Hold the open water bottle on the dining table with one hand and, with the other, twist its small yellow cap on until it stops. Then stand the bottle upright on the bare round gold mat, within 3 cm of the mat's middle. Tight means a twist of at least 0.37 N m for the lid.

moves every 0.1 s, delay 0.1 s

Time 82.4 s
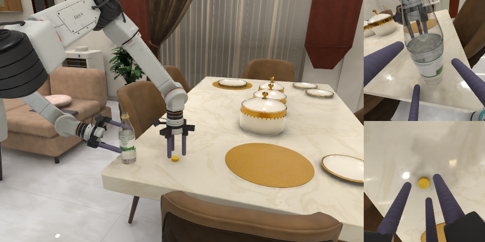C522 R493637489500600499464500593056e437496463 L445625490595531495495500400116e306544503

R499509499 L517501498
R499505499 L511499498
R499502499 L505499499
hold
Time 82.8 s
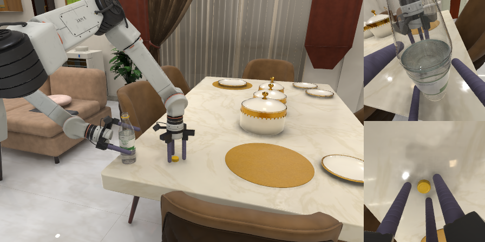C522 R494641489500600500464500593056e438499464 L453625489595530495495500400116e314547502

L499499499
R499499499500500500461 L499499498500500500460
R499499499
hold
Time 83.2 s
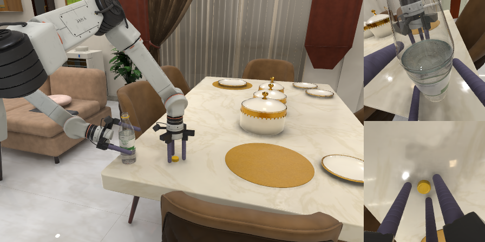C522 R494642489500600500464500593047e439499464 L453626490595530496495500400116e314547502

hold
L499498499
hold
hold
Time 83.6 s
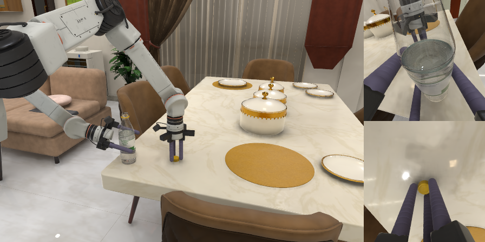C522 R494642489500600500464500593030e439500464 L453626490595531496495500400090e314547502

hold
hold
hold
L498497499
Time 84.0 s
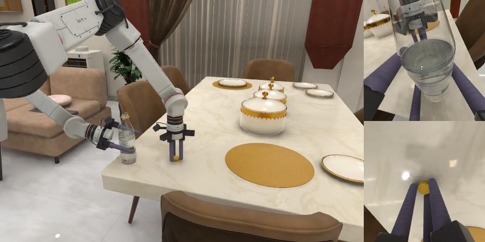C522 R494642489500600500464500593030e439499464 L453626490595531496495500400090e314547502

hold
hold
hold
R499492499500499500500
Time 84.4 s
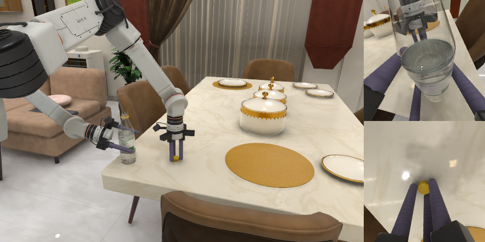C522 R494642489500600500464500593030e439499464 L453626490595531496495500400090e314547502

R499484499500497500500e494494500
R499475499500491500500
R498468499500483500500
R499465499500475500500
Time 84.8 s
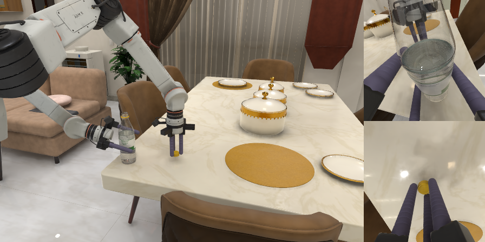C522 R494634489500600500454500589030e437495463 L453626490595530496495500400090e314547502

R499465499500469500500
R499465499500466500500e497477490
R499464499499466500500e497478489
R499464499499466500500e499478488
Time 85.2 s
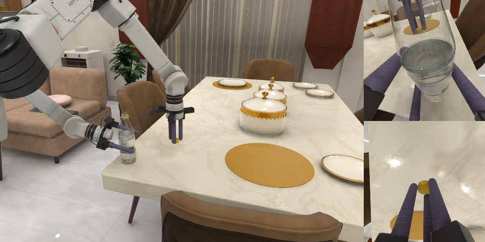C522 R494618489501600501418500557030e436482458 L453626490595530496495500400090e314547502

R499465499500466500500e499479487
R498465499500467500500
R497465499499467500500
R494465499499466500500
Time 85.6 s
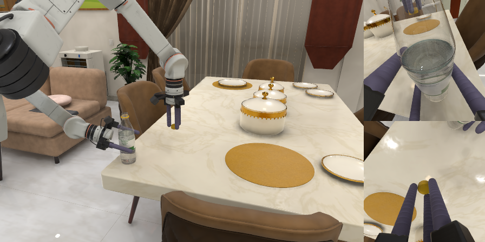C522 R493603489501600501400501509030e435470451 L453626490595530496495500400090e314547502

R490466499500466501500e497479484
R485468498500467501500e495480484
R480471498500467500500
R475475498500466500500
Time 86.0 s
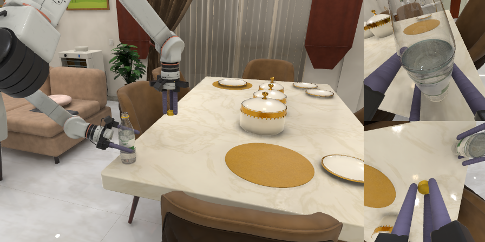C522 R488589489500600501410500457030e433459442 L453626490595530496495500400090e314547502

R471479498499466500500
R469485498499467500500
R466490498500467500500e493490488
R465495498500467501500e494492490
